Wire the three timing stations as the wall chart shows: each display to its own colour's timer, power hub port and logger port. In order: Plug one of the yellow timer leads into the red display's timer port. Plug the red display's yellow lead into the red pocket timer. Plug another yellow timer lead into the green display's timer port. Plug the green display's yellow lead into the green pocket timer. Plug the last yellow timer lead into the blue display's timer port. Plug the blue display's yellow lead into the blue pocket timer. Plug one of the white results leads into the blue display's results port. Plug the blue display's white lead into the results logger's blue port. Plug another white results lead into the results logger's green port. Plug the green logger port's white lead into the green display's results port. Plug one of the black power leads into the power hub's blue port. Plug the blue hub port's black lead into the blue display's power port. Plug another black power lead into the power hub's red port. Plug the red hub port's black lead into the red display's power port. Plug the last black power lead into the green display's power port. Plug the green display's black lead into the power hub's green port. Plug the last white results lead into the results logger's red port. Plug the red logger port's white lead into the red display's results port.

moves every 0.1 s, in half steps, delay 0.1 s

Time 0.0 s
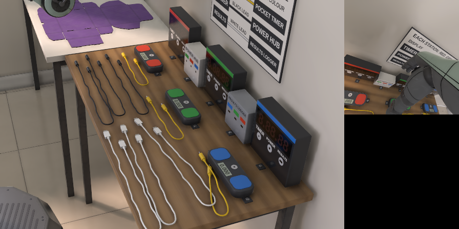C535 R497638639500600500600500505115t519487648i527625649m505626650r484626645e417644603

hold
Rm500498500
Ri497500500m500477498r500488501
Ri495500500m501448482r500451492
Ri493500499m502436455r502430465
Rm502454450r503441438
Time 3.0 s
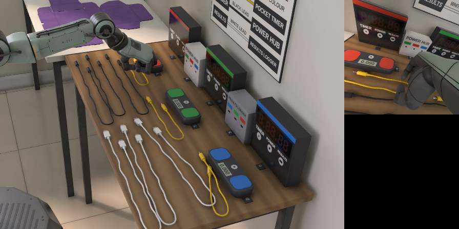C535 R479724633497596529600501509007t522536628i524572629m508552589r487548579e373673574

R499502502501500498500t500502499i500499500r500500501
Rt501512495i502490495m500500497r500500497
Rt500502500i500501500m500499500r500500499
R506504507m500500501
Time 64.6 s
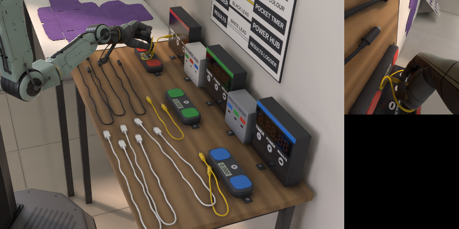C535 R492715670592539508492497600000t522544628i526563630m508552586r486549576e395696564

R501508498m500500496r500500497
R501514498502500501500m500500496r500500497
R499520497502500501500m500500496r500501497
R499526497502500501500m500500496r500501497
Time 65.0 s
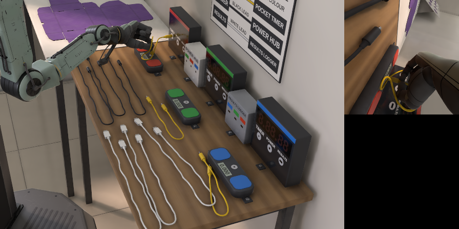C535 R492716670592538509492496600000t522545628i526563630m508552582r486549573e395696564

R501528496502500501500
R501528496m500501497r500501497
R501528496
hold
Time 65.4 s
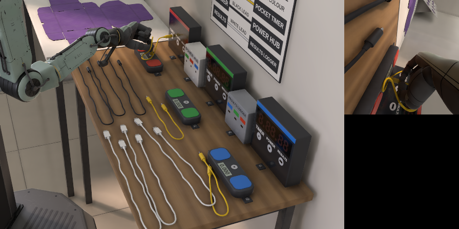C535 R492717670592538510492493599000t521545628i526563630m508553577r486550570e395696564

Rm500501499r500501498
hold
hold
R499518497t502504498i500497498m500499503r500499502
R495510496493502502500t501496500i499507500m500500507r500499506
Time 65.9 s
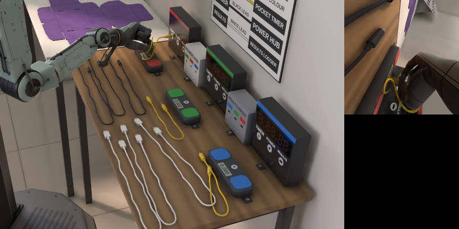C535 R492717670592538510492494599000t521545628i526563630m508554577r486551568e395696564

R487496495t501491501i498514501m500499511r500496509
R477482487497502503500t501500501i499504501m500499509r500497509
R470480465502504511500t500499501i499502501m499499506r500499506
R465492440507508522500t500498500i499502500
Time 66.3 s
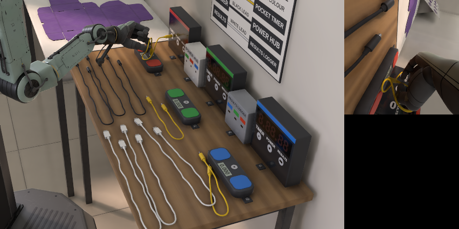C535 R487715666590543507494496600001t522541629i524571631m508552588r486548578e392696560

R465500416510514529500
R469504401511518534500t500496500m500500501r500500501
R482504393508520535500
R502504392508524535500t500499500
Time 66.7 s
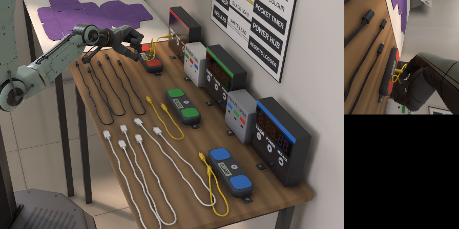C535 R480716645577563501508488599007t522537629i524575631m508552590r486548580e383696548

R523504393506528536500
R537504396504530536500
R542504400503530533500t500501500
R544504401503528531500
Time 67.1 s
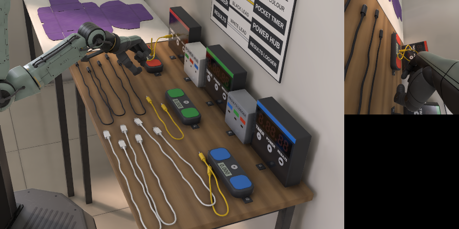C535 R485718621557582491531489594008t522537629i524575631m508552590r486548580e379695550

R544504401506528530500
R543504403508530529500
R543504403511530528500
R544504401511530528500
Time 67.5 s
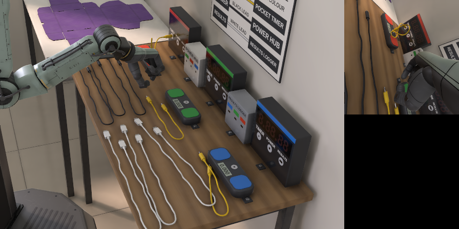C535 R493719599535593489552491585007t522538629i524575631m508552590r486548580e384696556

R544506399513530528500
R546506395515530529500
R547506392515530527500
R546506389518532526500
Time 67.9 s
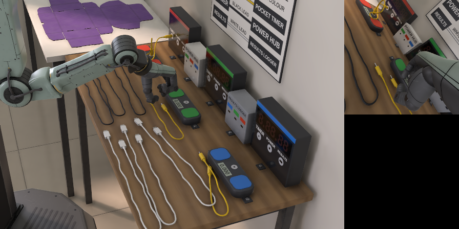C535 R502721577512599496571494570007t522538629i524575631m508552590r486548580e397696558

R545508386521532525500
R545508386523532524500
R543506390524532522500
R539506397523530519500
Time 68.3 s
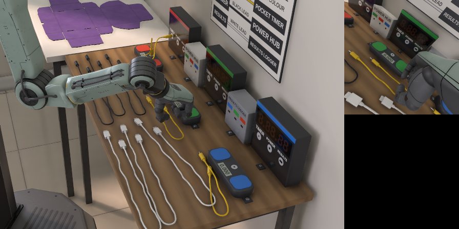C535 R510722553494599515587497550007t522538629i524575631m508552590r486548580e412694551

R530506413518526513500
R521504437514520509500
R513502464507512505500
R506502485502504501500
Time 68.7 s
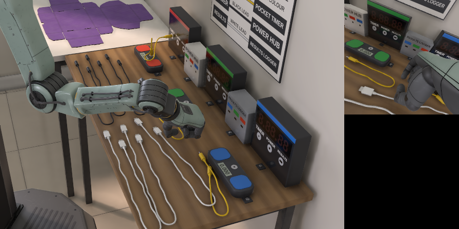C535 R515723539490595528593500536007t522538629i524575631m508552590r486548580e420691544

R501502496
hold
hold
R501504515494500498500
R501510532489502496500
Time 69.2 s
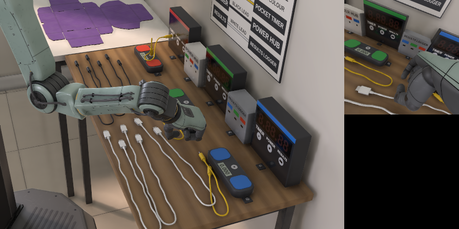C535 R516724540490596526593500536007t522538629i524575631m508552590r486548580e419691545

R500516547485502494500
R500520556481502493500
R500526556481500493500
R501528548483500494500
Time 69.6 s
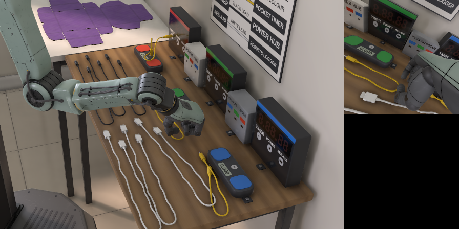C535 R516728549494599515594500535007t522538629i524575631m508552590r486548580e413694551

R502528529
R500528511496500499500
R499516502
hold
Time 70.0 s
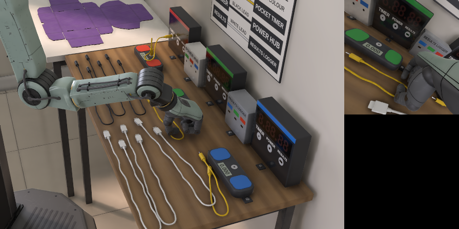C535 R517733554496600508594500535007t522538628i524575630m508552590r486548580e410694553

hold
R500504500i500499500
Rt500503500i500495500
hold
Rt500503500
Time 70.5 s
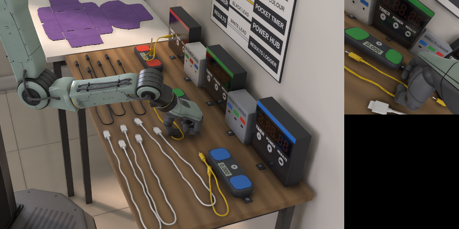C535 R517733554497600509594500535003t522540628i524572630m508552590r486548580e410694553

Rt500503500i500496500
Ri500496501
Rt500503501i500496501
Rt500503501i500496501
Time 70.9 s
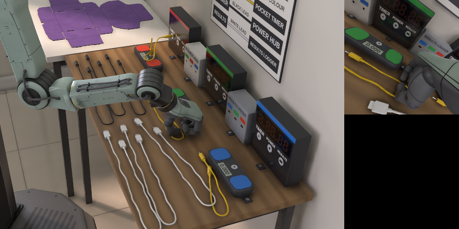C535 R517733554497600509594500535000t522544629i525567631m508552590r486548580e410694553

Rt500504500i501495500
Rt500504500
Rt500504500
Rt500504500i500497500
Rt500504500i500496499
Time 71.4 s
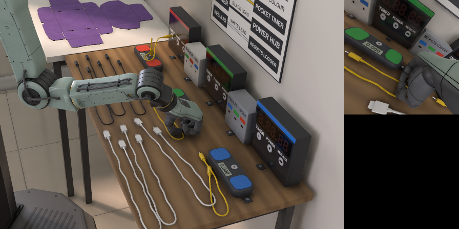C535 R517733554497600509594500535000t522547629i525564631m508552590r486548580e410694553

Rt500500499i500498500
Rt501505497i501494497m500500499r500500498
Rt501511494i502489494m500500496r500500496
Rt502516491i503486491
R498502499m500500496r500500496
R498498499m500500496r500500497
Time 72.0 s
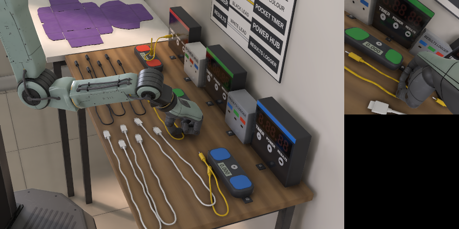C535 R517733554497600509594500535000t522547629i525563631m508552586r486548576e410695553

R498488493m500500496r500500497
R499476487500502500500m500500496r500501497
R500470478m500500496r500501497
R501472468500502500500m500500496r500501497
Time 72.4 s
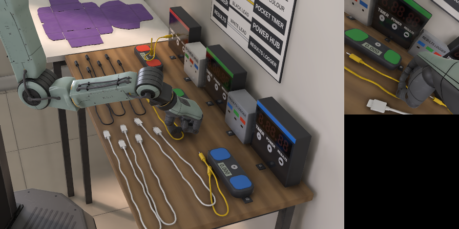C535 R516730552497600508594500534000t522547629i525563631m508552581r486549572e411694553

R500484453500504500500m500500497r500501497
R498496442500504500500m500501497
R499502435500504500500r500501498
R499502434500506500500r500502498
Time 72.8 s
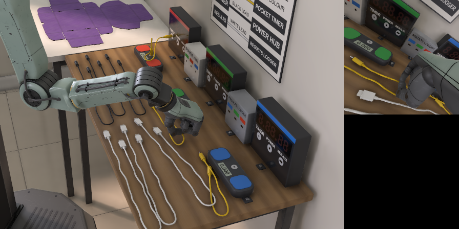C535 R516727541497600509595500532000t522547629i525563631m508553577r486550569e413694549

R499502434500506500500m500501499
R499502435499504502500
R500502442499504502500
R500502453500504500500
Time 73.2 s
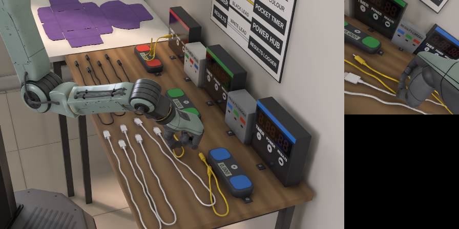C535 R516727526497600509596500528000t522547629i525563631m508554575r486552567e416692545

R499502474
hold
hold
hold
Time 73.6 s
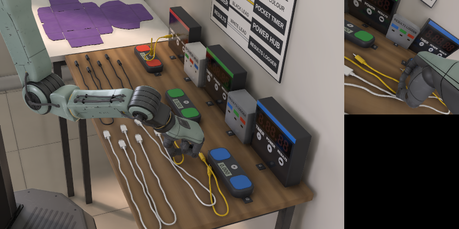C535 R516728522497599510596500527000t522547629i525563631m508554575r486552567e417692544

hold
hold
hold
Rt502513492i503488492m500499501r500499501
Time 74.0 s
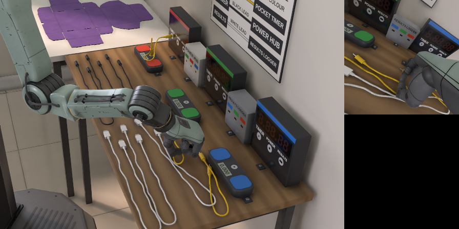C535 R516728522497600509596500527000t522547629i525563631m508554575r486552567e417692544

Rt501504496i501498496m500498504r500498505
Rt500493499i499509499m500500507r500496509
Rt500489500i498513500m500499508r500498508
Rt500488501i498513501r500499507
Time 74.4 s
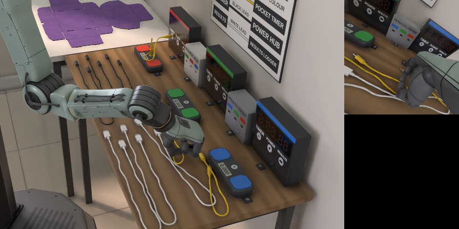C535 R516728522497600509596500527000t522545627i525567629m508553581r486549574e417692544

Rt500494501i499506501m500500503r500500505
Rm500500506
Rm500500505r500500501
R500490500m500500503
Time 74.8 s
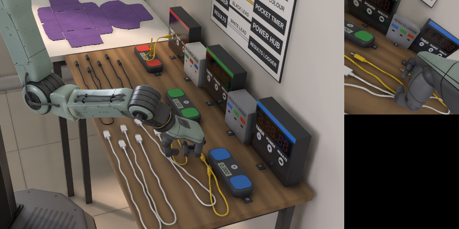C535 R516728522497600509596500527009t522536629i523577631m508552588r486548580e417692544

R500474500m500500501
R495470513503504503500
R485478535512508507500
R475490557520512510500
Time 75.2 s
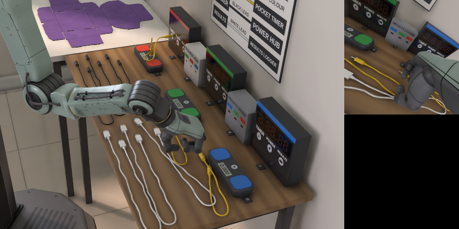C535 R515723524496599512597501525009t522536629i523577631m508552590r486548580e416692544

R466500573527516514500
R464506578529516513500
R466508573527516512500
R472506558522512508500
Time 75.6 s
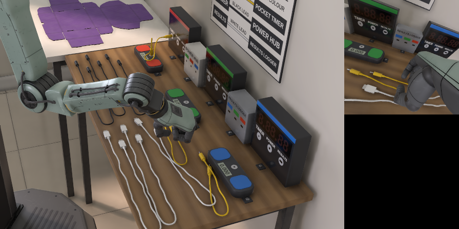C535 R506723543489593534599507512009t522536629i523577631m508552590r486548580e409694550

R481504540515508506500
R489504524509506504500
hold
R499500502502500501500
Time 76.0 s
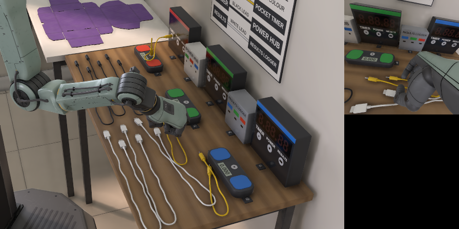C535 R504723549489590542599509508009t522536629i523577631m508552590r486548580e405695552

hold
hold
R507508509498492499500
R516516519496484499500
